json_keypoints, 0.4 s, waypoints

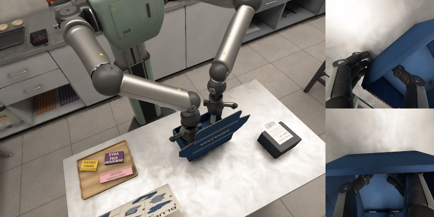R 562 -33 20, 1 -1 -100, -100 7 -1, 29, tips 0 -23 144, 23 24 146, 0 24 146, -23 23 146. L 526 145 32, 7 1 -100, 64 -77 3, 48, tips 0 31 144, 23 -31 146, 0 -34 146, -23 -36 146. Base. Camera 896 -281 867, -56 24 -80, 52 85 -11
{"right": {"points": [561.5, -31.7, 140.0, 587.0, -34.5, 20.2, 537.8, -31.2, 19.8], "thumb": [0.0, -23.3, 144.4], "index": [23.0, 23.8, 145.9], "middle": [0.0, 23.8, 145.8], "ring": [-23.0, 23.5, 145.6]}, "left": {"points": [517.9, 143.0, 152.0, 548.2, 118.5, 33.5, 504.8, 170.9, 31.1], "thumb": [0.0, 31.4, 144.0], "index": [23.0, -31.0, 146.1], "middle": [0.0, -34.4, 146.3], "ring": [-23.0, -36.2, 146.4]}, "base": [0.0, 0.0, 0.000]}

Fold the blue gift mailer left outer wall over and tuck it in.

{"right": {"points": [560.7, -31.9, 131.1, 587.4, -35.7, 11.3, 535.4, -32.0, 10.9], "thumb": [0.0, -24.9, 145.3], "index": [23.0, 24.1, 146.6], "middle": [0.0, 24.5, 146.8], "ring": [-23.0, 23.9, 146.1]}, "left": {"points": [508.8, 135.1, 147.3, 532.3, 132.2, 28.2, 510.5, 163.1, 29.1], "thumb": [0.0, 9.6, 138.0], "index": [23.0, -20.7, 143.9], "middle": [0.0, -23.1, 144.0], "ring": [-23.0, -24.2, 144.1]}, "base": [0.0, 0.2, 0.000]}
